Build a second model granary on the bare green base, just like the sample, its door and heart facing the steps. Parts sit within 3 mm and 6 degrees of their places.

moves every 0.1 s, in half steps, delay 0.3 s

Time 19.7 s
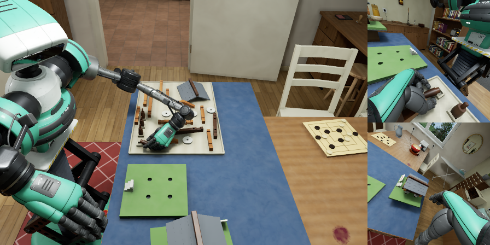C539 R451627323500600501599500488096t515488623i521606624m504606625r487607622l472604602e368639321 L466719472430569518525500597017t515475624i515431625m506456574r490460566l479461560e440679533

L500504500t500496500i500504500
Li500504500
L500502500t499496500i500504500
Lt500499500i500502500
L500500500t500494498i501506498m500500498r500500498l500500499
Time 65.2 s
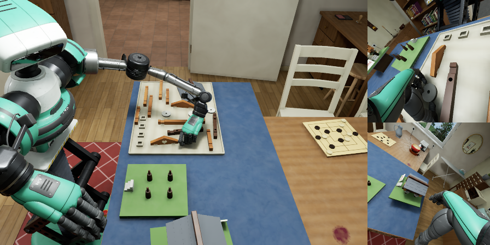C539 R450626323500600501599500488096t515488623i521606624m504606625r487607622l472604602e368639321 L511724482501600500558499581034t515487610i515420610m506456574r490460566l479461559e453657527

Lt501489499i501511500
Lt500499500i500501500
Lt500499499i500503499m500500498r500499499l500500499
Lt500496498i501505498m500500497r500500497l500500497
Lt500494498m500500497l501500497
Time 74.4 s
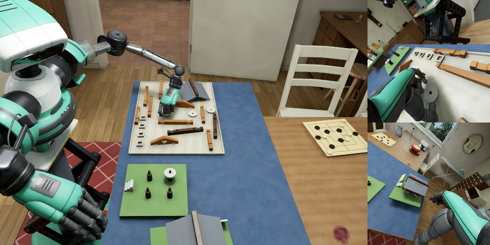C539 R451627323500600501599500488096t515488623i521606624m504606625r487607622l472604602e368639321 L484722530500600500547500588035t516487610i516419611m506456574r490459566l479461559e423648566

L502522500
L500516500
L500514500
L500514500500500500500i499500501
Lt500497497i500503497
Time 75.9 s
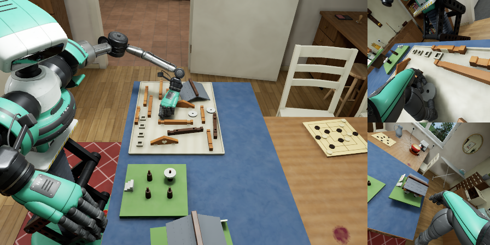C539 R451627323500600501599500488096t515488623i521606624m504606625r487607622l472604602e368639321 L484726529501600500547500588024t516480606i517426607m506456572r490459564l479461558e424650566

L499484502m500500497r500500497l500500498
L499468502
L500466500m500500497r499500497l500499498
L500478500
Lm500500497r500499497l500499498
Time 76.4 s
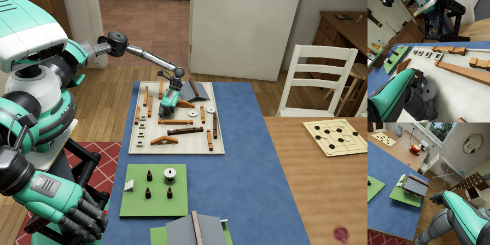C539 R451627324500600501599500488096t515488623i521606624m504606625r487607622l472604602e368639321 L484723530501600500547500588024t517480606i516427608m506456568r491459560l479460555e423649566

hold
L500502500m500499498r500499498l500499498
hold
L499498496
L500484485m500499499r500498499e502486501
L503468470
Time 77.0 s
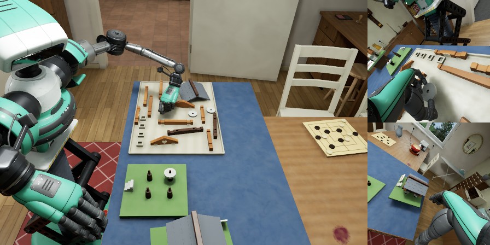C539 R451627324500600501599500488096t515488623i521606624m504606625r487607622l472604602e368639321 L484719530501600500547500588025t517480607i516427608m506456564r490459557l478459551e422648567

L507460438
L509460407
L510466386498500500500
L510472378
L511478373e550496462
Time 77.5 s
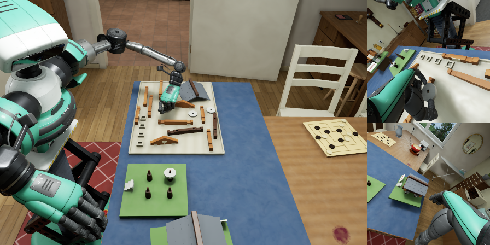C539 R451626324500600501599500488096t515488623i521606624m504606625r487607622l472604602e368639321 L485711517501600500547499588025t517480607i516427608m506455563r490457556l478458551e425646566

L511482373e555494455
L511486373e555496449
L511488373498500499500e556500443
L511490371e554502437
L511492371e554500429
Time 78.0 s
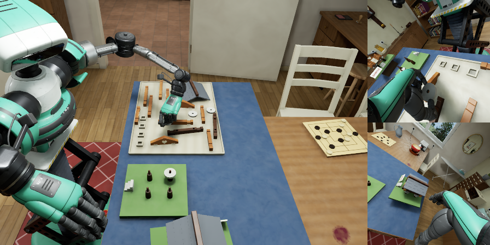C539 R451627324500600501599500488096t515488623i521606624m504606625r487607622l472604602e368639321 L488705484500600500547500588025t517480607i516427608m506455563r490457556l478458551e438646555

L511494373498500500500e554498418
L511494373e546498414
L511498373498500499500e540500407
L511500371e535498400
L511502371e527500394
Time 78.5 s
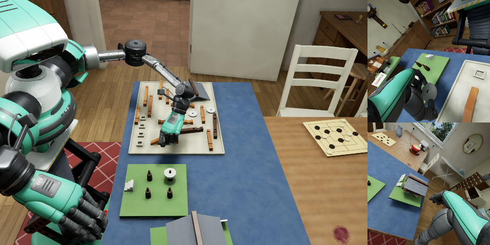C539 R451627323500600501599500488096t515488623i521606624m504606625r487607622l472604602e368639321 L491702450500600499547501588025t517480607i516427608m506455563r490457556l478458551e452646534

L511506373498498499500e521502387
L511510382e511502388
L510514394e500504395
L508520418498500499500e492506413
L505524445
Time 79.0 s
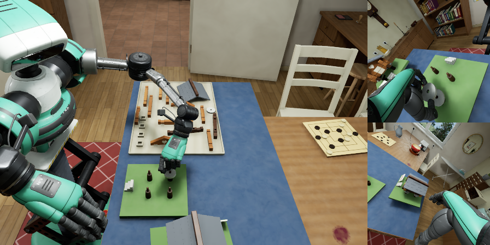C539 R451627323500600501599500488096t515488623i521606624m504606625r487607622l472604602e368639321 L493702417500600498547502588025t517480607i516427608m506455563r490457556l478458551e459648505

L504524474
L502522493
L502514501
L502506501500500498500
hold
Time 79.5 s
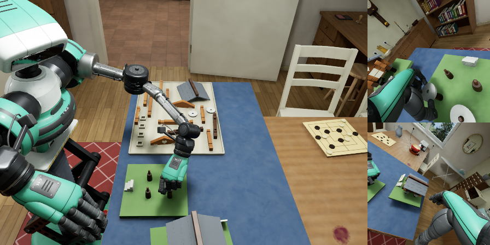C539 R451627323500600501599500488096t515488623i521606624m504606625r487607622l472604602e368639321 L494707404500600497547503588025t517480607i516427608m506455563r490457556l478458551e457651490

hold
hold
L500504500
L500506500
L500508500
L500510500
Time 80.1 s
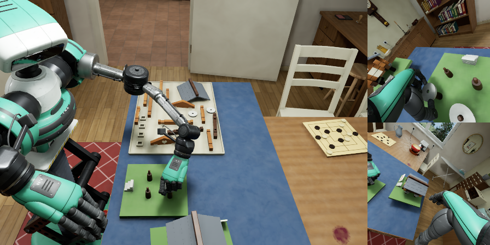C539 R451627323500600501599500488096t515488623i521606624m504606625r487607622l472604602e368639321 L494708404501600497547502588025t517480607i516427608m506455563r490457556l478458551e457651490

L500512500
L500514500
L500514502
L500512502
L500512502
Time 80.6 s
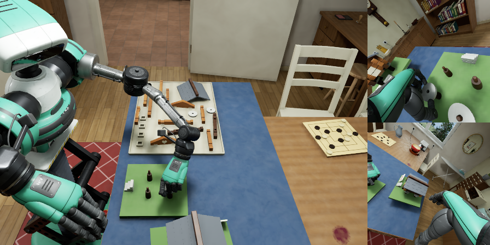C539 R451627323500600501599500488096t515488623i521606624m504606625r487607622l472604602e368639321 L494710404501600497547502588025t517480607i516427608m506455563r490457556l478458551e457652489

L500512500
L500512500
L500512500
hold
hold
